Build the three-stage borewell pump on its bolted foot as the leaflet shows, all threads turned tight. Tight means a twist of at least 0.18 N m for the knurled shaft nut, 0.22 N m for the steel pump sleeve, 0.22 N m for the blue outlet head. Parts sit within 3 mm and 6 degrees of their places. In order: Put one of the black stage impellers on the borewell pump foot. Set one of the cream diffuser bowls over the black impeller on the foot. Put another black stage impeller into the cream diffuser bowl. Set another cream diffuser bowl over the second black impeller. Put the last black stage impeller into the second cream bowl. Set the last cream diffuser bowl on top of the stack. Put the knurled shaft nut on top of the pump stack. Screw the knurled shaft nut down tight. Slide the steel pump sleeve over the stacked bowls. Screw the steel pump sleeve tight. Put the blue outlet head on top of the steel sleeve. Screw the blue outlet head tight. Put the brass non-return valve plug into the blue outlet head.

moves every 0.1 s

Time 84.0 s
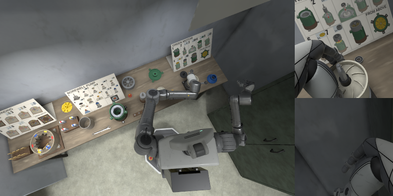C574 R679785363484564575598500521021t514525634i516577636m507547580r489543571e667811253 L597826383532594510530500405084t510499634i526399636m507398635r489454560e503778330

Lt500501500i500499500m500499500
hold
Li500499500m500499500
Lt500501500i500499500m500499500
Lt500502500i500498500m500498500
Lt499506500i500495500m500495500r500501502
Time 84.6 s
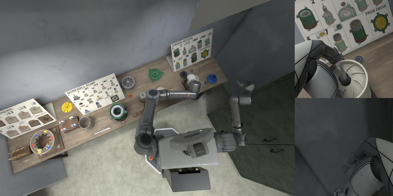C574 R679785363484564575598500521021t514525634i516577636m507547580r489543571e667811253 L597827383532594510530500405089t510502633i526397636m507396635r489454560e503778329

Lt499508499i499495500m500492500r500501505
Lt499507499m500492500r500503507
Li499496500r500502507
Lt500502500i500496499r500501506
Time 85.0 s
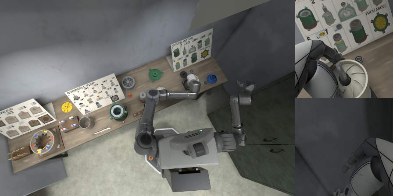C574 R679785363484564575598500521021t514525634i516577636m507547580r489543571e667811253 L597827383532594510530500405104t509510633i526391635m507388635r489457567e503778329

hold
hold
hold
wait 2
L497492498
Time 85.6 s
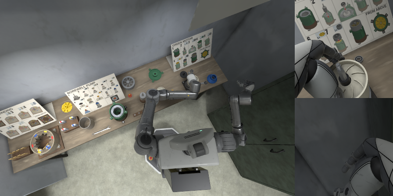C574 R679785363484564575598500521021t514525634i516577636m507547580r489543571e667811253 L597826383532594510530500405104t509511633i526388635m507387635r489456571e503778329

L494483497
L490473496e490488507
L487468496e487486508
L484470500500500498500e484489507
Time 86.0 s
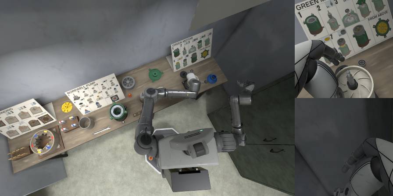C574 R679785363484564575598500521021t514525634i516577636m507547580r489543571e667811253 L594817382532594511530500405104t509511633i526388635m507387635r489456571e498775332

L480477504501499496500e479495504
L473488513503498492500e469504500
L465498521504497487500e459513494
L459510526506497483500e453522487
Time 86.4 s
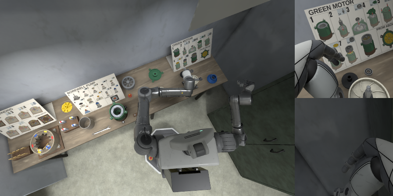C574 R679785363484564575598500521021t514525634i516577636m507547580r489543571e667811253 L584811388542590514533500405104t509511633i526388635m507387635r489456571e485776332

L459518527507496481500
L465530524507496481500
L471539519508496481500
L478544513508496482500e486544465
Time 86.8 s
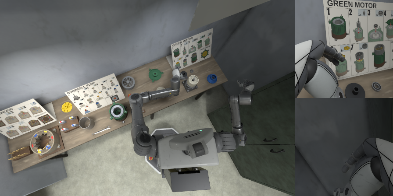C574 R679785363484564575598500521021t514525634i516577636m507547580r489543571e667811253 L571822399562574525537499407104t509511633i526388635m507387635r489456571e470790322

L483545509508496483500e495542465
L488537506507497487500e503535470
L491527503505497491500e506526477
L495515500e506515486
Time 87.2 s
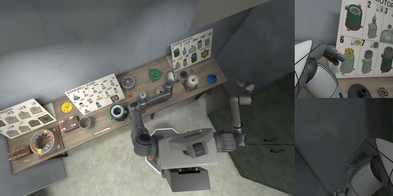C574 R679785363484564575598500521021t514525634i516577636m507547580r489543571e667811253 L566836403573559533541500409104t509511633i526388635m507387635r489456571e469803311

L498506499501499497500e504507494
Le503502498
hold
hold
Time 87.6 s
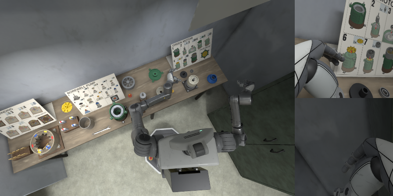C574 R679785363484564575598500521021t514525634i516577636m507547580r489543571e667811253 L566838403574557534542500409104t509511633i526388635m507387635r489456571e470805309

Li499500500m500504501
Li496500500m499525497
Li493500500m498554478
Li492500500m500556457
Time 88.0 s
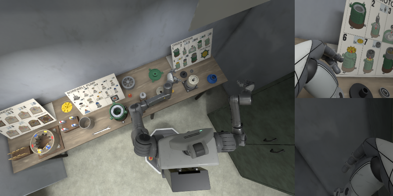C574 R679785363484564575598500521021t514525634i516577636m507547580r489543571e667811253 L566838403574557535542500409087t509511633i520387634m504428624r489456571e470805309

Lm501537453
Lm502514470
hold
Lm500502494
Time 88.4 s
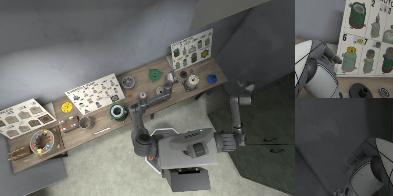C574 R679785363484564575598500521021t514525634i516577636m507547580r489543571e667811253 L566838403574557535542500409073t509511633i517389635m507452585r489456571e470805309

Lt501496501i500501500
Lt501492501i500505501
Lt502490501i500507501
Lt502489500i500507499
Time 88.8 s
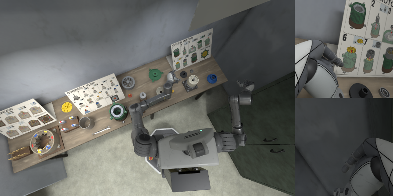C574 R679785363484564575598500521021t514525634i516577636m507547580r489543571e667811253 L566838403574557534542500409059t510502634i517399637m506453581r489456571e470805309

Lt502490500
Lt502489500i500502498
Lt502489500i500503499
Lt502489500i500507500
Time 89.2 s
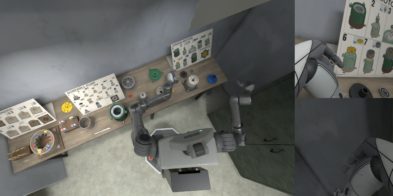C574 R679785363484564575598500521021t514525634i516577636m507547580r489543571e667811253 L566838403574557534542500409044t512488634i517403635m506453581r489456571e470805309

Lt502490500i500510500
Lt501491500i499511500
Lt501492500i499511500
Lt501494500i500511500
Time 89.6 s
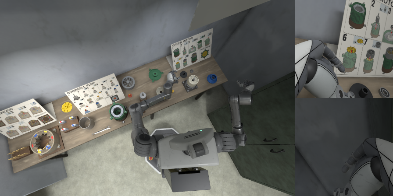C574 R679785363484564575598500521021t514525634i516577636m507547580r489543571e667811253 L566838403574557534542500409026t514478634i516416635m506453581r489456571e470805309

Lt499501500i500503500m500500499
Lt499505500i500501500
Lt500502500i500503500
Li500502500
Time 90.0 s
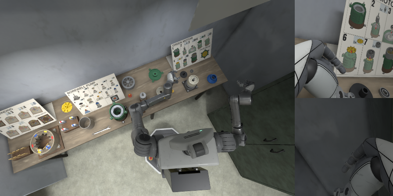C574 R679785363484564575598500521021t514525634i516577636m507547580r489543571e667811253 L566838403574557534542500409027t514480634i516420636m506453580r489456571e470805309

Lt501493499i501507499m500500499
Lt500499500i500501500m500500501
Lt500497500i499502500
Lt500497500i500504500m500499500
Lt500501500i500501500m500499500
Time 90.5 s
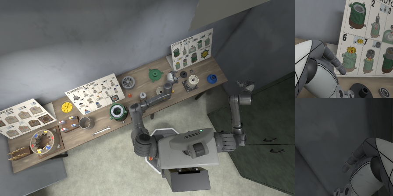C574 R679785363484564575598500521021t514525634i516577636m507547580r489543571e667811253 L566838403574557534542500409021t514475634i516423635m506453580r489456571e470805309

Lt500499500i500502500
Lt500501500i500498500m500500501
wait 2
L506504502i499500500
L514510506
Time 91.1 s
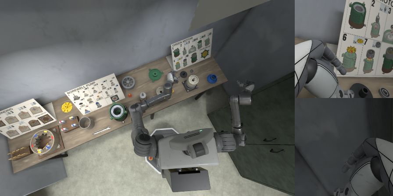C574 R679785363484564575598500521021t514525634i516577636m507547580r489543571e667811253 L566839403574557534542500409021t514475634i517423635m506453580r489456571e471805309

L521514509
L522516510
L522517510
L520516509501500501500e534498504
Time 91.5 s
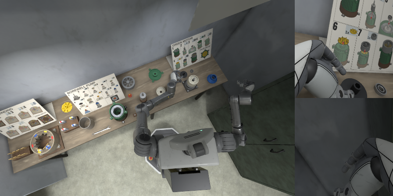C574 R679785363484564575598500521021t514525634i516577636m507547580r489543571e667811253 L576846408575557534542500409021t514475634i516423635m507453580r489456571e484807309

L516512506
L512509505
L510507504
L508506503
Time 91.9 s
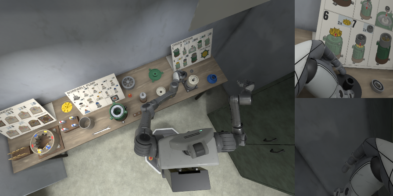C574 R679785363484564575598500521021t514525634i516577636m507547580r489543571e667811253 L582851410574557534542501409021t514475634i516423635m507453580r489456571e494806310

L504503501
hold
Lt500500501
hold
L499499499500500500500i500502500
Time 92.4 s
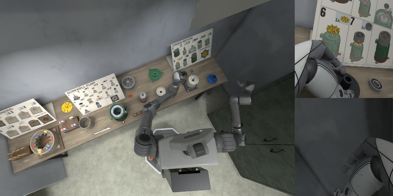C574 R679785363484564575598500521021t514525634i516577636m507547580r489543571e667811253 L583851411574557534542500409020t514475634i516423635m507453580r489456571e496806310

Lt500497500i500505500
Lt501495500i500505500
Lt501495500i500505500
Lt501495500i500506500
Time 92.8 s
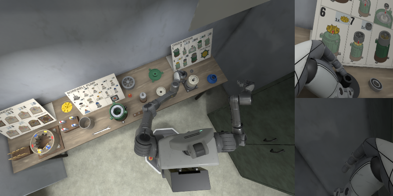C574 R679785363484564575598500521021t514525634i516577636m507547580r489543571e667811253 L583851411574558534542500409013t515470634i516428636m507453580r489456571e496806310

Lt501496500
Lt501496500i501506500
Lt501496500i500501500
Lt501498500
